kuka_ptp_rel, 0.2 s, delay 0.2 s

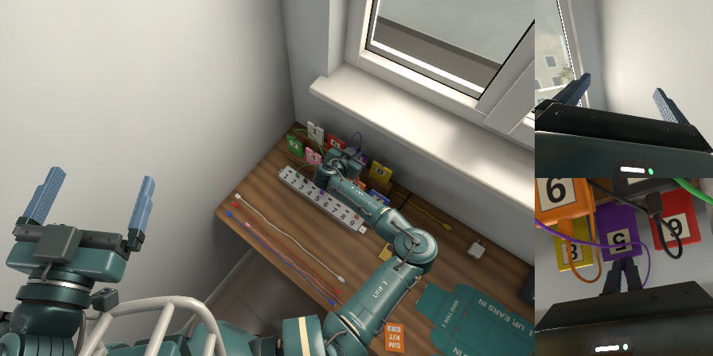R joints 78 57 -95 89 25 -75 98, 599 -471 211, 55 -63 -54, 75 66 0, 11. L joints 148 17 -63 98 -110 100 -122, 323 -1 802, 97 -20 -11, 22 95 21, 110. Torso joints 488. Base. Camera 120 -249 1142, 43 8 -90, -13 -98 -15

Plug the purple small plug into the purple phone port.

R: PTP_REL {A1 -0.02, A2 -0.13, A3 -0.06, A4 -0.15, A5 0.01, A6 -0.08, A7 -0.14}
R: GRIP(26.3)
